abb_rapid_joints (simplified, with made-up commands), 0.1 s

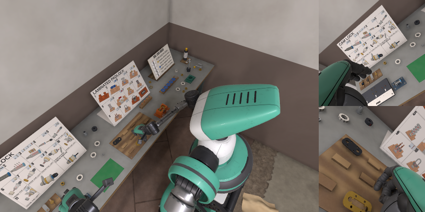R joints 65 21 -83 102 24 -85 81, 475 37 45, 0 -1 -100, 100 0 0, 25, tips 17 19 106, 16 75 108, 6 43 74, -10 40 66, -22 39 60. L joints -1 67 63 114 81 -111 3, 328 498 381, 0 0 -100, -100 0 0, 96, tips 15 12 123, 21 -106 124, 4 -106 125, -13 -107 122, -28 -104 102. Torso joints 254. Base. Camera 12 469 1127, 37 -52 -77, -82 -57 0
T_ROB_R: MoveAbsJ [65.1,20.5,-83.5,102.4,23.6,-85.0,80.7], v10, fine, tool0;
T_ROB_R: g_MoveTo 25.2;
T_ROB_R: Set_thumb [16.6,18.9,106.2];
T_ROB_R: Set_index [16.3,74.9,107.7];
T_ROB_R: Set_middle [6.3,43.3,73.9];
T_ROB_R: Set_ring [-9.6,40.2,66.3];
T_ROB_R: Set_little [-21.7,39.5,59.7];
T_ROB_L: MoveAbsJ [-1.4,66.8,63.3,113.9,80.8,-110.8,3.0], v10, fine, tool0;
T_ROB_L: g_MoveTo 96.0;
T_ROB_L: Set_thumb [15.0,12.0,123.1];
T_ROB_L: Set_index [21.1,-105.7,124.2];
T_ROB_L: Set_middle [4.0,-106.2,125.3];
T_ROB_L: Set_ring [-12.5,-106.9,121.5];
T_ROB_L: Set_little [-28.2,-104.4,102.2];
Set_torso [253.6];
Set_base [0.0,0.0,0.0];

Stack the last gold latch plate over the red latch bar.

T_ROB_R: MoveAbsJ [64.2,19.1,-84.2,100.4,22.3,-84.0,81.0], v100, fine, tool0;
T_ROB_R: g_MoveTo 25.5;
T_ROB_R: Set_thumb [16.6,19.0,106.1];
T_ROB_R: Set_index [16.2,75.4,107.6];
T_ROB_R: Set_middle [6.3,43.5,73.6];
T_ROB_R: Set_ring [-9.6,40.3,65.9];
T_ROB_R: Set_little [-21.6,39.5,59.7];
T_ROB_L: MoveAbsJ [-1.3,66.8,63.3,113.9,80.9,-110.8,3.0], v10, fine, tool0;
Set_base [-0.1,0.1,0.0];
